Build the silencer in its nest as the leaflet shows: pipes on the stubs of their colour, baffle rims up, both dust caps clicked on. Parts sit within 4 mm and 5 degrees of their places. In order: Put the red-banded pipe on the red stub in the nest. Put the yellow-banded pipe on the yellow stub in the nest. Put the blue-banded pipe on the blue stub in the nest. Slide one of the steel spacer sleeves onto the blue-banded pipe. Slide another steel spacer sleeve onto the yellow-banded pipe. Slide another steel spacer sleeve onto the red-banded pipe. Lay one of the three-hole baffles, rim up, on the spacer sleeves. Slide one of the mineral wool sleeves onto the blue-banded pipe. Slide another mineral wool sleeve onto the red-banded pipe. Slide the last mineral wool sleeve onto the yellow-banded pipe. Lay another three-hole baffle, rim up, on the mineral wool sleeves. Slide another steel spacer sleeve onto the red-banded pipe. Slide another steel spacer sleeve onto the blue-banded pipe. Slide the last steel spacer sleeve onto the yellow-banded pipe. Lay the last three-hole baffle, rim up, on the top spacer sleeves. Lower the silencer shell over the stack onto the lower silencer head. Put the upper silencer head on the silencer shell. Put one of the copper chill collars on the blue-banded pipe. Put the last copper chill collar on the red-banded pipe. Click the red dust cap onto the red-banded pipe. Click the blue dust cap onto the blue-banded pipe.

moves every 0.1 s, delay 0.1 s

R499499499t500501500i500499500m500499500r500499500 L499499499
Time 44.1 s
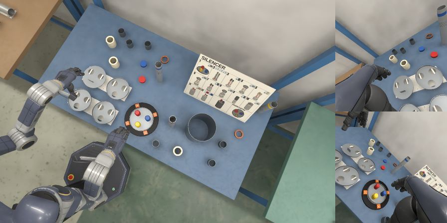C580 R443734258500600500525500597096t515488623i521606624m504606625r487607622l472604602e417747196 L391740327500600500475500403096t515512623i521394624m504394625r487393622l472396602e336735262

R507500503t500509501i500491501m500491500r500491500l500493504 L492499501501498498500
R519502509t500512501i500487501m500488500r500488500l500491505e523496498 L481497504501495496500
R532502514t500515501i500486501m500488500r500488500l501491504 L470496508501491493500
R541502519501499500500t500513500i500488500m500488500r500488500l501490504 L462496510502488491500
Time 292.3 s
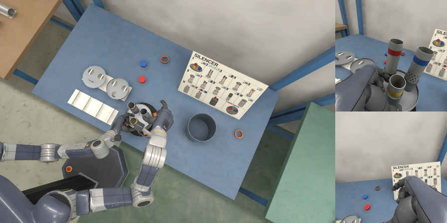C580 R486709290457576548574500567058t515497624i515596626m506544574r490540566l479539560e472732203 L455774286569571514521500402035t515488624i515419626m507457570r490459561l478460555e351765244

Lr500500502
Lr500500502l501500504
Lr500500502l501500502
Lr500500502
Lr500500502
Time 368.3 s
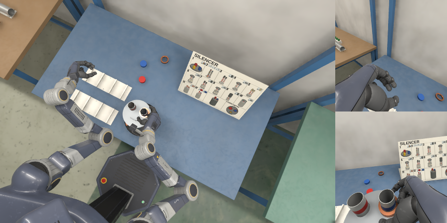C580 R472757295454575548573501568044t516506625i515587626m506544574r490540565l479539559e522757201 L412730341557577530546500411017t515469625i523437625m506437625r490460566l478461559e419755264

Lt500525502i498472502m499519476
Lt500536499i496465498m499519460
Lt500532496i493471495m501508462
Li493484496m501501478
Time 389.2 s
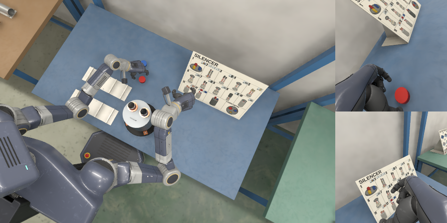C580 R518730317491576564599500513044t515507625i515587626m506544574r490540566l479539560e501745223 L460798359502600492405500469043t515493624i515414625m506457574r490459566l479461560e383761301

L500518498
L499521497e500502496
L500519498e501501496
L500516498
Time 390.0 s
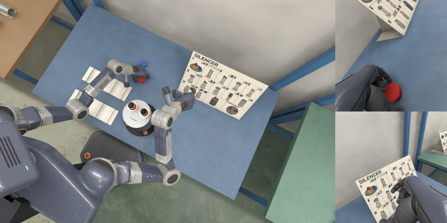C580 R518730317491576564599500513044t515507625i515587626m506544574r490540566l479539560e501745223 L460810358503600492405500469042t515493624i515414625m506457574r490459566l479461560e382763299

hold
Lt500492500i500509500
Lt500489500i500512500
Lt500489500i500512500
L499500499t500490500i500510500
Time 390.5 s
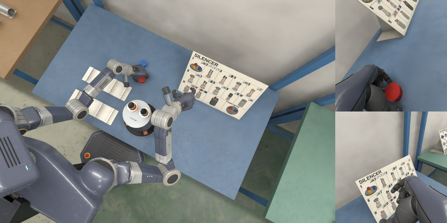C580 R518730317491576564599500513044t515507625i515587626m506544574r490540566l479539560e501745223 L460810358503600492405500469030t515485624i515423625m506457574r490459566l479461560e382763299

Lt500491500i500505500
Lt500497499i500506499l500500499
Lt502481495i503522494m500500498r500500498l500500498
Lt503467489i505536486m500500497r500500497l500500497
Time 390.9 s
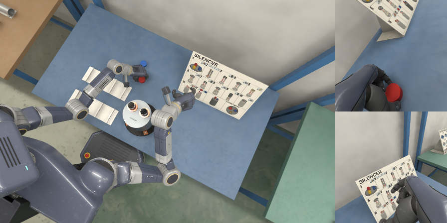C580 R518730317491576564599500513044t515507625i515587626m506544574r490540566l479539560e501745223 L460810358503600492405500469024t515481624i515427625m506457574r490459566l479461559e382763299

Lt504461486i507539483m500500497r500500497
Lt503460485i504540482m500500497r500500497l501500497
Lt505460485m500500497r500500497
Lm500500497l501499498
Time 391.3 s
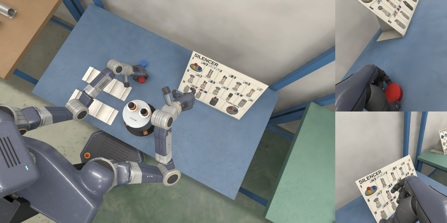C580 R518730317491576564599500513044t515507625i515587626m506544574r490540566l479539560e501745223 L460810358503600492405500469021t515480624i516429625m506457570r490460562l479460556e382763299

Lt505461485m500500497r500500497l500500498
L499494500t504463486i505537484m500500497l500500498
L499483499t504465488i505536486m500500497r500499497l500500498
L502472496t503467489i504534487m500500497l500499498
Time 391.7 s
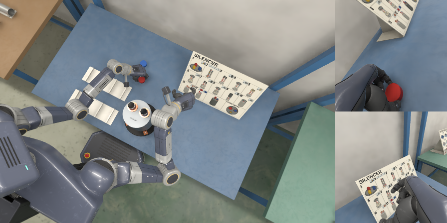C580 R518730317491576564599500513044t515507625i515587626m506544574r490540566l479539560e501745223 L460809358502600492405500469021t516479624i516429625m506457566r490460559l479460553e382763299

L506467489500498500500m500499498
L510464482500496500500t502469490i504532488r499499499l500499499
L512463479500496500500m500499499l500499499
L512462478500496500500t504466488i501536485m500499499r500499499
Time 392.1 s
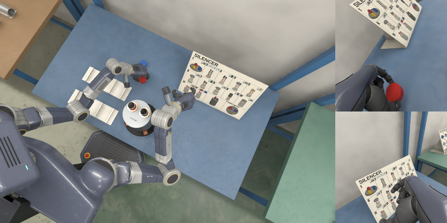C580 R518730317491576564599500513044t515507625i515587626m506544574r490540566l479539560e501745223 L464794353503600492406500466022t515479624i521429626m506456563r490458557l478459552e384762297

L512462478500496500500t506462486i501539483r500499499
L512464478500496500500t507461485i503540482
L511467479500497500500t505463487i506537485
L509473483500497500500t502467489i506533487r500499500
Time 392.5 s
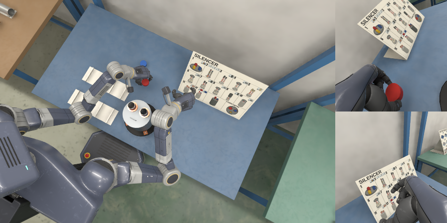C580 R518730317491576564599500513044t515507625i515587626m506544574r490540566l479539560e501745223 L469778343504600493408500460022t519479624i514429625m506455562r490457556l478458551e388761295

L507480488t499470491i505531489
L503487493499499500500t499472492i505529491
L500494497t498473492i505528491
L499499499500500500500t499474493i505527492
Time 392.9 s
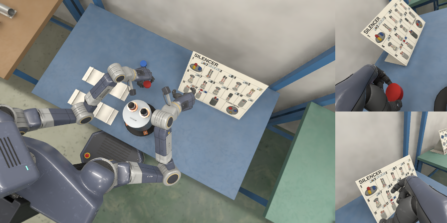C580 R518730317491576564599500513044t515507625i515587626m506544574r490540566l479539560e501745223 L472770338504600492410500457023t518480624i514429625m506455562r490457556l478458551e392758294

Lt498476494i504525492
Li503526492
Lt500474493i503527491 B497502500
Lt501473492 B487509500
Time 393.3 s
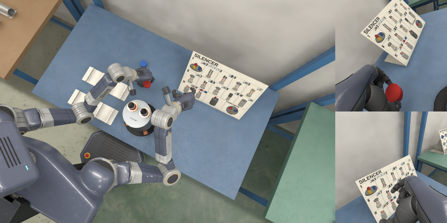C580 R518730317491576564599500513044t515507625i515587626m506544574r490540566l479539560e501745223 L472770338504600492410500457023t516480624i514429625m506455562r490457556l478458551e392758294

Lt501472492i505528491 B474518500
Lt501469491i505531489 B464525500
Lt502467489i506533487 B458528500
B458528500
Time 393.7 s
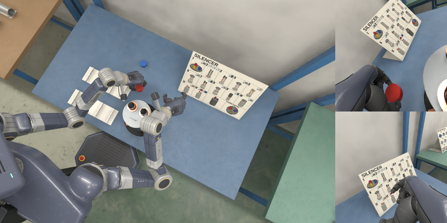C580 R504730310491576564599500514044t515507625i515587626m506544574r490540566l479539560e490745218 L459770331504600492410500457023t516480624i514430625m506455562r490457556l478458551e381758288

Lt501468490i506532488 B463525500
B473518500
Lt501470491i506531489 B486509501
Lt500471492i505529490
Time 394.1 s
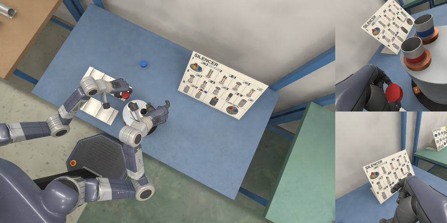C580 R488729301492576564599500513044t515507625i515587626m506544574r490540566l479539560e473745208 L443770322504600492410500457023t516480624i515430625m506455562r490457556l478458551e364758279

Lt501473492i501528490
Lt507465488i498536484
Lt508463487i504537484
Lt506465488i505534486
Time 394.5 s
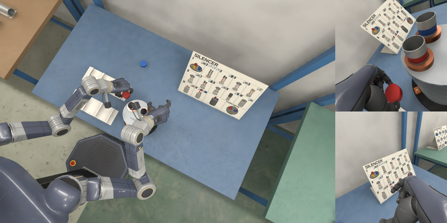C580 R490731302491576564599500514044t515507625i515587626m506544574r490540566l479539560e472745208 L444771323503600492410500457023t514480624i516430625m506455562r490457556l478458551e363758278

Lt504468490i504532488
Lt503470491i504530489
Lt503471492
Lt508463487i496537483
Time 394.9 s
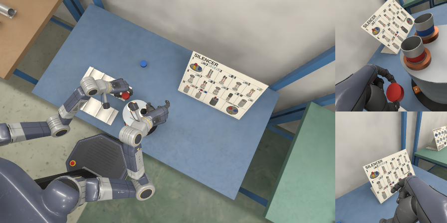C580 R489730302491576564599500514044t515507625i515587626m506544574r490540566l479539560e472745208 L443771323504600492410500457022t512479624i522430626m506455562r490457556l478458551e363758278

Lt509461485i502539482
L499491498t506463487i504536485
L500480497t503467489i505532487
L502469496t500470491i504529489
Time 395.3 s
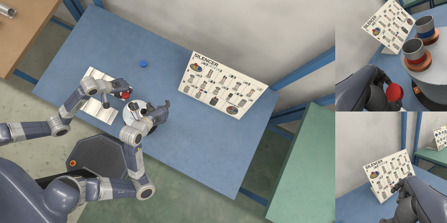C580 R489730302491576564599500514044t515507625i515587626m506544574r490540566l479539560e472745208 L444768322504600492410500457022t519480624i515430625m506455562r490457556l478458551e363758278

L502460495500499500500t500473492i502528490
L503455492500498500500t501471491i503529489
L504453490t500473492i505527491
L509459483500497500500t499475493i504525492
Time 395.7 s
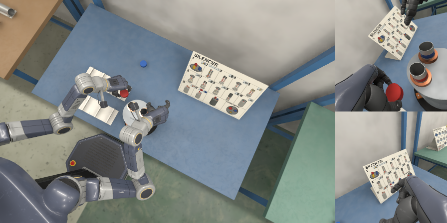C580 R489730302491576564599500514044t515507625i515587626m506544574r490540566l479539560e472745208 L446750320504600492410500456023t519480624i515430625m506455562r490457556l478458551e370751281

L515469473500495500500
L518482467500494500500t499474493i503526491
L518492467500494500500
L513502476500496500500
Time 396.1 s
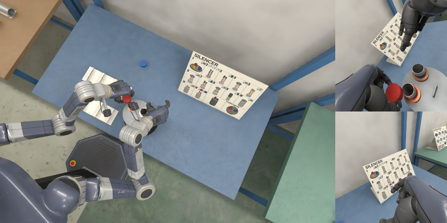C580 R489730302491576564599500514044t515507625i515587626m506544574r490540566l479539560e472745208 L453739308504600493414500449023t518480624i514430625m506455562r490457556l478458551e377743278

L506510488500498500500t500472492i505527491
L501511496
Lt500471492i505529490
L498500499t500469491i504530489
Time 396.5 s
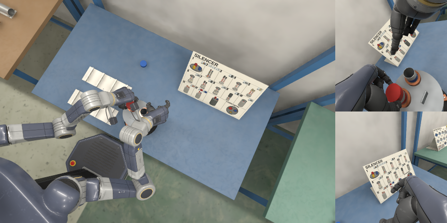C580 R489730302491576564599500514044t515507625i515587626m506544574r490540566l479539560e472745208 L456742303504600493416500446023t517480624i516430625m506455562r490457556l478458551e377744274

Lt501467490i504532488
hold
Li502532487
Lt507462487i497537483
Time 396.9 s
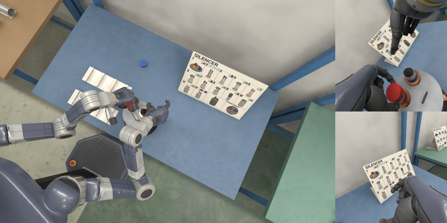C580 R489730302491576564599500514044t515507625i515587626m506544574r490540566l479539560e472745208 L456742303504600493416500447022t511479624i524430626m506455562r490457556l478458551e377744274

Lt511461485i501539481
L498499500t508463487i507536485
L498499500t504467489i504532487
Lt501470491i505529489
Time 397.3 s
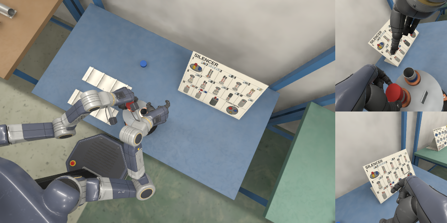C580 R489730302491576564599500514044t515507625i515587626m506544574r490540566l479539560e472745208 L455742303504600493415500447023t519480624i514430625m506455562r490457556l478458551e377744274

Lt499472492i503527490
L498500500t502466489i500533486
L499502500501500500500
L499504501502500500500t503467490i503532487
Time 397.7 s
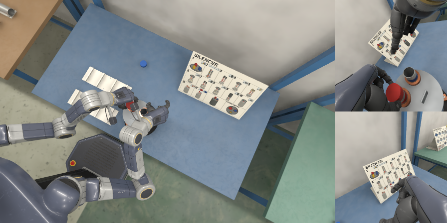C580 R489730302491576564599500514044t515507625i515587626m506544574r490540566l479539560e472745208 L455743303504600493415500447023t516480624i519430626m506455562r490457556l478458551e377744274

L499506500t504466489i500534486
L498506500t505464488i503536485
L498506500t502467490i506531488
L498506500t501471491i505528490
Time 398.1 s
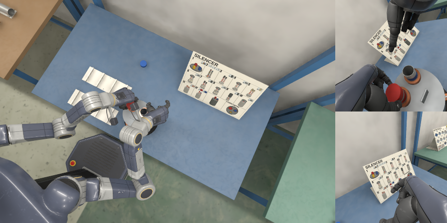C580 R489730302491576564599500514044t515507625i515587626m506544574r490540566l479539560e472745208 L455745304504600494415501447023t518480624i515430625m506455562r490457556l478458551e376746274

L499506499t500473492i504526491
L499505499t499475493i504525492
L498505499t499476494i504524492
L498507500
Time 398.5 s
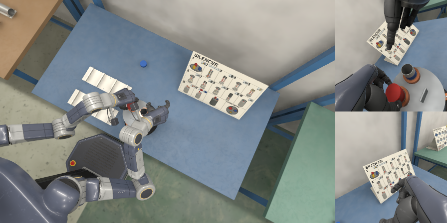C580 R489730302491576564599500514044t515507625i515587626m506544574r490540566l479539560e472745208 L456748304505600495416501447023t518481624i514430625m506455562r490457556l478458551e375747274

L498509500t500473493i505526491
L498511500t500469491i505530489
Lt500463487i506536485
Lt501460485i507538483
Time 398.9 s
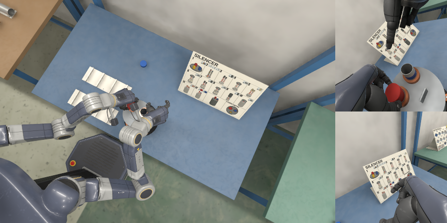C580 R489730302491576564599500514044t515507625i515587626m506544574r490540566l479539560e472745208 L456748304506600495416502447023t518480624i514430625m506455562r490457556l478458551e374748274

L498510500t501459485
Lt501460485
L498509500i506539482
L498507499t500462486i506537483
L498504499500500501500t499464488i505536485
L498501500t499466489i505534486
L498499500t499467489i505533487
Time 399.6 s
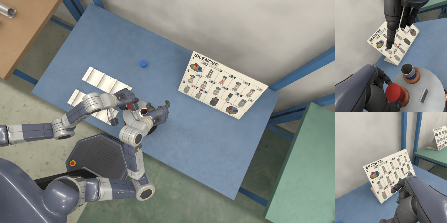C580 R489730302491576564599500514044t515507625i515587626m506544574r490540566l479539560e472745208 L456748304505600495416501446022t517480624i515430625m506455562r490457556l478458551e375748274

L498496499t500469490i504531488
L498494499t501470491
Li504530489
Lt502474493i504526491
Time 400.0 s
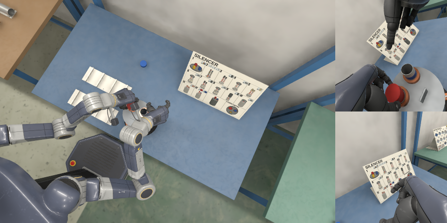C580 R489730302491576564599500514044t515507625i515587626m506544574r490540566l479539560e472745208 L456748303504600494416501446023t515480624i515430625m506455562r490457556l478458551e375747274

Li502526491
Lt505467490i501532487
Lt505465489i504534487
Lt504466489i506532487
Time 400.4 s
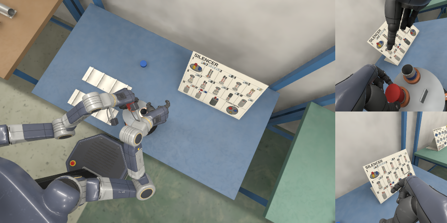C580 R489730302491576564599500514044t515507625i515587626m506544574r490540566l479539560e472745208 L456747303505600495416501446023t514481624i514430625m506455562r490457556l478458551e375747274

Lt503469491i506530489
Lt502472492i505527490
L499501499t502469491i500529489
L499503499t508461486i497537483
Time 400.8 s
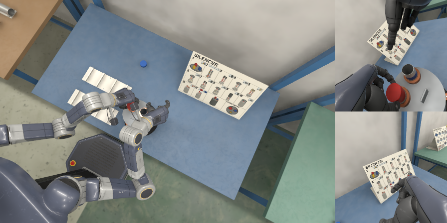C580 R489730302491576564599500514044t515507625i515587626m506544574r490540566l479539560e472745208 L455747304505600495416501446022t512480624i524431626m506455562r490457556l478458551e375747274

hold
Lt506464488i506534486
Lt503472492i503527490m500500499r500500499l500499499
Lt502474493i503524492
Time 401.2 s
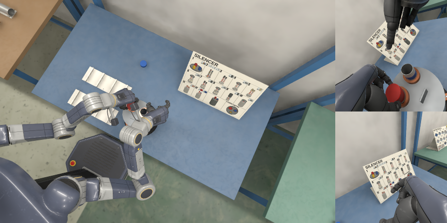C580 R489730302491576564599500514044t515507625i515587626m506544574r490540566l479539560e472745208 L456748304505600495416501446023t516481624i515431625m506455562r490457556l478458551e375747274

Lt501484497i503515496m500499500l501500500
Lt500497500i500503500m500500501r500500501l500501501
Lt500501500i500499500
Lt500502500i500498500
Lt500503500i500497500
Lt499505500i500495500m500501502r500501501l501500501
Lt499507500i500490500m500501505r500502503
